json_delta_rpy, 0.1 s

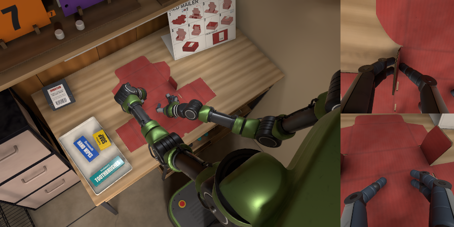R 598 -9 842, 70 -19 -69, -14 -98 12, 51, tips 0 -32 144, 12 36 147, -12 37 147. L 663 124 858, 14 0 -99, 0 -100 0, 6, tips 0 12 146, 12 -12 147, -12 -12 147. Base. Camera 122 432 2094, 30 -31 -90, -59 -80 8

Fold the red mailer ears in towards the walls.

{"right": {"grip": 0.49, "thumb": {"thumb_x": 0.0, "thumb_y": -1.9, "thumb_z": 0.5}}, "left": {"position": {"x": -2.4, "y": 0.0, "z": 1.9}, "rotation": {"roll": 0.0, "pitch": -3.9, "yaw": 0.0}, "grip": 0.00, "thumb": {"thumb_x": 0.0, "thumb_y": -1.9, "thumb_z": 0.0}, "index": {"index_x": 0.0, "index_y": 1.7, "index_z": 0.0}, "middle": {"middle_x": 0.0, "middle_y": 1.7, "middle_z": 0.0}}}
